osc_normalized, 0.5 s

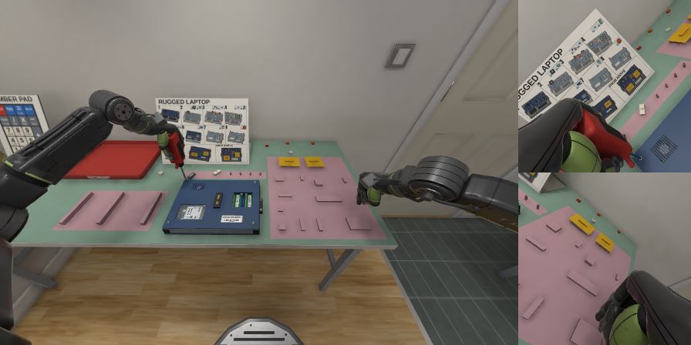R 431 -303 908, -1 0 -100, 100 -1 -1, 0, tips 21 44 80, 17 46 124, 6 43 75, -10 41 66, -23 39 59. L 601 293 967, 0 -2 -100, -96 28 0, 35, tips 20 -21 124, 20 -73 125, 3 -69 125, -12 -64 121, -28 -68 109. Base. Head 0 42. Camera 106 0 1319, 74 0 -67, 0 -100 0

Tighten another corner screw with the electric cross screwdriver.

[0.000, 0.000, 0.000, 0.000, 0.000, 0.000, 1.00, 0.000, 0.000, 0.000, 0.000, 0.000, 0.000, 0.000, 0.000, 0.000, 0.000, 0.000, 0.000, 0.000, 0.000, 0.000, -0.001, -0.002, 0.029, -0.006, -0.010, 0.283, 0.57, -0.007, 0.005, 0.000, 0.002, -0.006, 0.003, 0.000, 0.000, 0.000, 0.004, 0.019, -0.009, 0.000, 0.000, 0.000, 0.000, 0.000, 0.000, 0.000, 0.000]
